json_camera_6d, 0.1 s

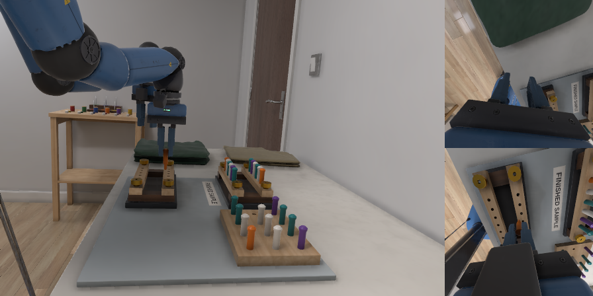R -146 8 834, -6 98 18, 99 4 16, 14. L -250 -83 1073, -7 98 18, 93 13 -35, 38. Base. Camera 1067, 7 -98 -18
{"right": {"position": [-0.146, 0.008, 0.834], "rotation": [-0.150, -0.184, 0.971, 0.987, 0.036, 0.159], "gripper": 0.014}, "left": {"position": [-0.250, -0.083, 1.073], "rotation": [0.371, -0.140, 0.918, 0.926, 0.134, -0.353], "gripper": 0.038}, "base": [0.000, 0.000, 0.000]}

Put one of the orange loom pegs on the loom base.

{"right": {"position": [-0.190, -0.002, 0.865], "rotation": [-0.150, -0.189, 0.970, 0.986, 0.039, 0.160], "gripper": 0.000}, "left": {"position": [-0.250, -0.083, 1.073], "rotation": [0.371, -0.140, 0.918, 0.926, 0.134, -0.353], "gripper": 0.038}, "base": [0.000, 0.000, 0.000]}
